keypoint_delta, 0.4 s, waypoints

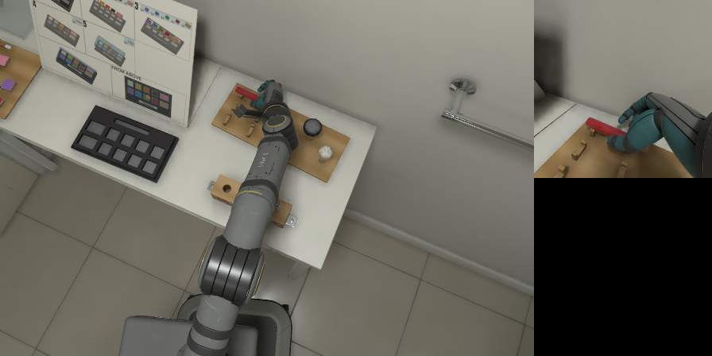R -23 903 482, -49 81 33, 47 -7 88, 15, tips 12 20 105, 13 59 106, 5 36 63. Camera 947, 0 96 29, 100 0 0

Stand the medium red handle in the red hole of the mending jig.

R501514500497501496502501504t500500500i500500500m500500500
